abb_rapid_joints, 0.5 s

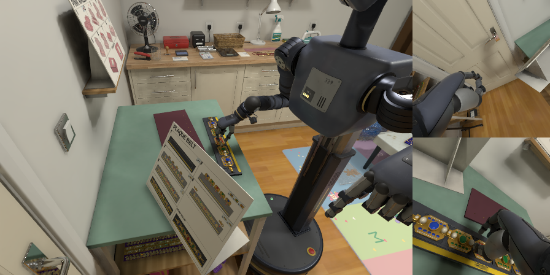R joints -32 18 -6 141 -11 -69 36, 337 -245 66, 13 0 -99, 96 -26 12, 11, tips 14 28 124, 15 66 126, 7 43 74, -10 40 65, -21 39 59. L joints 68 95 -36 127 91 -83 34, 398 385 413, 0 0 -100, -100 0 0, 0, tips 33 -78 94, 28 -110 122, 5 -40 64, -10 -38 59, -22 -37 55. Torso joints 774. Base. Camera 729 474 718, -31 -72 -62, -93 37 3
T_ROB_R: MoveAbsJ [-32.1,17.8,-6.3,141.4,-11.4,-68.6,35.5], vmax, fine, tool0;
T_ROB_R: g_MoveTo 10.8;
T_ROB_R: Set_thumb [14.5,28.5,124.3];
T_ROB_R: Set_index [14.8,65.6,125.8];
T_ROB_R: Set_middle [6.7,43.0,73.8];
T_ROB_R: Set_ring [-9.8,40.0,65.0];
T_ROB_R: Set_little [-21.5,39.2,59.2];
T_ROB_L: MoveAbsJ [68.4,95.3,-36.3,127.0,90.6,-83.4,33.9], vmax, fine, tool0;
T_ROB_L: g_MoveTo 0.0;
T_ROB_L: Set_thumb [32.7,-78.3,94.5];
T_ROB_L: Set_index [28.4,-109.7,121.5];
T_ROB_L: Set_middle [5.4,-40.0,64.3];
T_ROB_L: Set_ring [-9.8,-37.9,58.5];
T_ROB_L: Set_little [-22.2,-37.2,54.6];
Set_torso [773.7];
Set_base [0.0,0.0,0.0];

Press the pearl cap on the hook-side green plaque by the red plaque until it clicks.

T_ROB_R: MoveAbsJ [-41.1,20.9,-3.4,142.6,-12.8,-50.7,37.4], vmax, fine, tool0;
T_ROB_R: g_MoveTo 10.9;
T_ROB_R: Set_thumb [14.6,27.7,124.3];
T_ROB_R: Set_index [14.8,66.1,125.8];
T_ROB_R: Set_middle [6.6,42.9,73.6];
T_ROB_R: Set_ring [-9.8,40.0,65.8];
T_ROB_R: Set_little [-21.3,39.2,59.3];
T_ROB_L: MoveAbsJ [68.5,95.2,-36.3,127.1,90.5,-83.5,34.0], vmax, fine, tool0;
T_ROB_L: Set_thumb [33.1,-77.8,94.5];
T_ROB_L: Set_index [28.3,-108.9,121.6];
T_ROB_L: Set_middle [5.7,-40.0,64.6];
T_ROB_L: Set_ring [-9.9,-38.0,58.5];
T_ROB_L: Set_little [-21.7,-37.3,55.4];
Set_base [-0.1,-0.1,0.0];
